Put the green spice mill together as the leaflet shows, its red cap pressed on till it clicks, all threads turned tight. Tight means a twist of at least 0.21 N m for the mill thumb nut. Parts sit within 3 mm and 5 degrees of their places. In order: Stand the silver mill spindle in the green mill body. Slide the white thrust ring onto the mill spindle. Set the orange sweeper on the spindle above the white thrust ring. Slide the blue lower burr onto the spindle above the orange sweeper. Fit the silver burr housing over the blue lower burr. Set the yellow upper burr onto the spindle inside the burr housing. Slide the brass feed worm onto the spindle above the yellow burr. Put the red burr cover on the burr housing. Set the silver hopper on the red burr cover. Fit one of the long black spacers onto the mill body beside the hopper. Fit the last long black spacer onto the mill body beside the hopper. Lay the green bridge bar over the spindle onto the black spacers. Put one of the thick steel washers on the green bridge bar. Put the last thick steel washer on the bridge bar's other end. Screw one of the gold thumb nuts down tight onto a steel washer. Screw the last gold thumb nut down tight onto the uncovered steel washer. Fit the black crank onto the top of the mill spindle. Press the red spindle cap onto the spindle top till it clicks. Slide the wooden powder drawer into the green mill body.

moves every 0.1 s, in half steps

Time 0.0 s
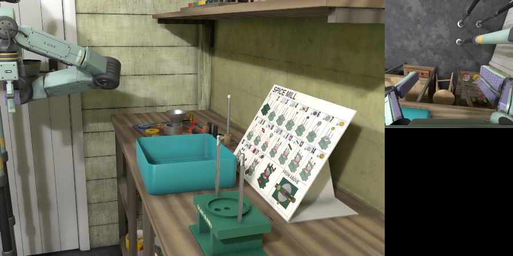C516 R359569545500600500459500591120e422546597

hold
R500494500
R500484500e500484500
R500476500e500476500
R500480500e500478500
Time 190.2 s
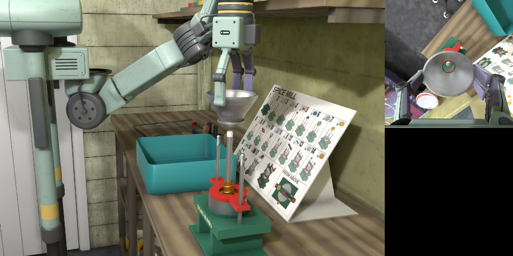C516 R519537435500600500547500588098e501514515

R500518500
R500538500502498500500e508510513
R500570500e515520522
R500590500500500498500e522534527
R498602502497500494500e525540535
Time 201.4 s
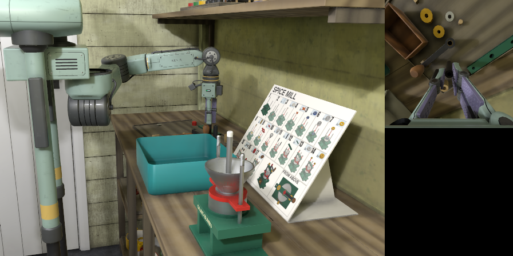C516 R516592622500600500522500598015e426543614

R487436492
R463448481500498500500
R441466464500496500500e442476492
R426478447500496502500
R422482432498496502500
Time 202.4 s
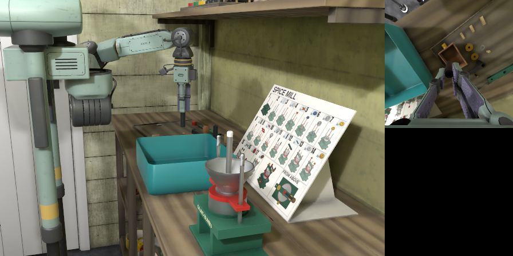C516 R489574591500600501516499599015e402533608

R479470392498496500500e504464487
R489470390496496501500e516460488
R495470392496496501500e538472497
R501468389498496500500e561486506
R505468390498496500500e581496513
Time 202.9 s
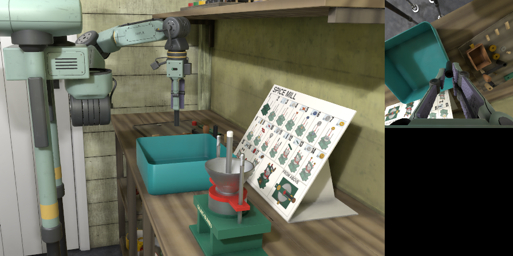C516 R486566563500600501512499599015e409524606

R507470390e587482502
R512470391498496500500e598476495
R516468391498496500500e610478489
R518468393e625488485
R520470392498498500500e627486473
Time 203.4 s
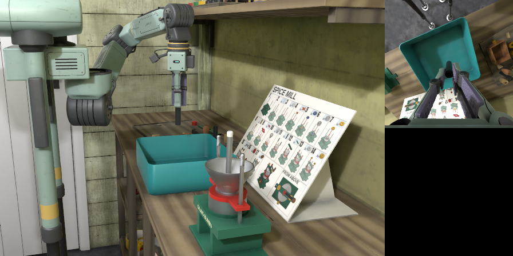C516 R489558535500600501509499600015e436519604

R523468390498496500500e634486458
R524468392498496500500e636494447
R524470394498496500500e633498438
R527472398e617494426
R529470397498498498500e602490416
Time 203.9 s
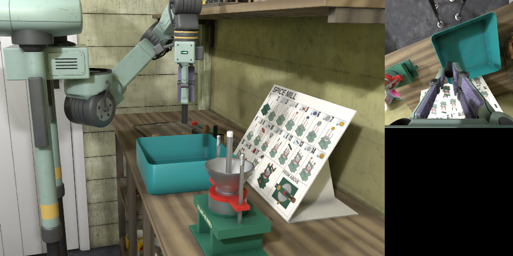C516 R495550506499600501506500600015e471516588

R530468397498496498500e595494409
R530468395e592498401
R532470397500498498500e577494397
R534470396500498498500e557486395
R534470396500496498500e552494392
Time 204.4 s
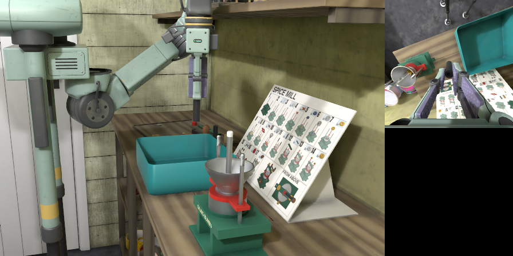C516 R503542479500600501503499600015e492513562

R536470396498496498500e542494391
R537472400
R537472400498498498500
R539472400500496498500
R541476400
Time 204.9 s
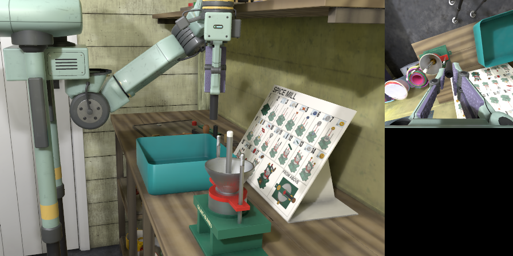C516 R513534452499600501500499600015e499510532

R543484399498498498500
R545492399497496496500
R546502405497496496500
R541510412
R531514433498498498500
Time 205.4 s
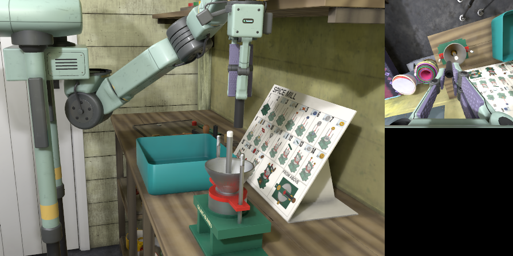C516 R523532426499600500497500600015e496513501

R524516454
R515514478
R509514493500500498500
R504508499
R502506500
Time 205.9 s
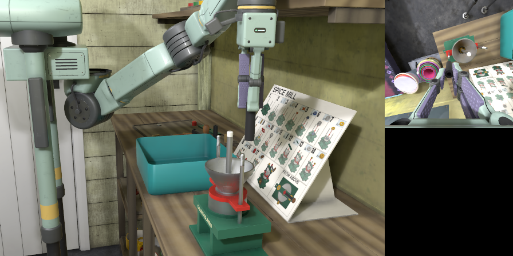C516 R526536420500600500496500600015e495515494

hold
hold
hold
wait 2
R492512499e504496512
R486524498
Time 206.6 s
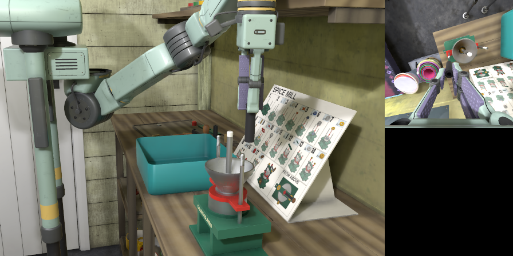C516 R526537419500600500496500600015e496515495

R486526500
R490524499
R496518499
R498514498502500500500
R500510500
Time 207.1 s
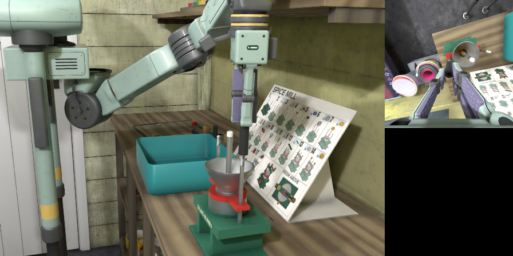C516 R524543419501600500496500600015e498517498

R500506500500500500500
hold
hold
hold
R501508504498500500500
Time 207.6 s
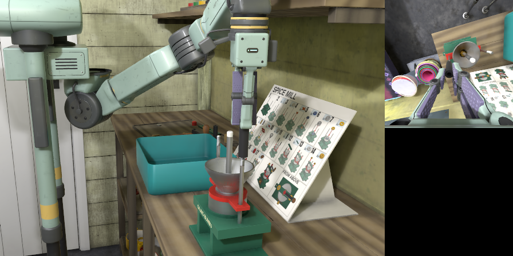C516 R524543419501600500496500600015e498517498

R499514506
R501518506498500502500
R500518502
R500520502
R500516502500500500500
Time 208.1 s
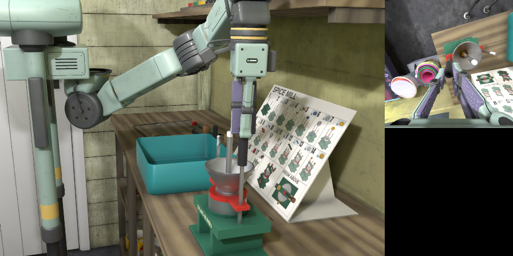C516 R524548420500600499496501600015e501519501

R500510502
hold
hold
hold
R500508498504500499500
R499520496
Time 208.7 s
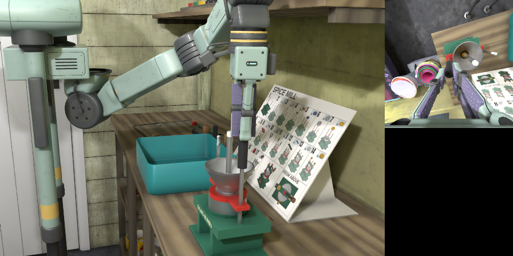C516 R524549420500600499496501600015e501520502

R499536496504500501500e504508497
R499546496
R500552498
R500552500
R500544500
